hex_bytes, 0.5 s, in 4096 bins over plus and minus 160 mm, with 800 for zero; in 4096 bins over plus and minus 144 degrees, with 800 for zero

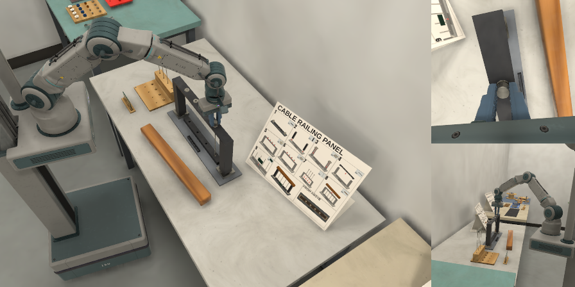R -2 979 909, 0 100 0, -90 0 -43, 16. Base. Camera 1220, 0 77 63, 100 0 0

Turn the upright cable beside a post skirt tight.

8097F7803804803B26EE9800800800
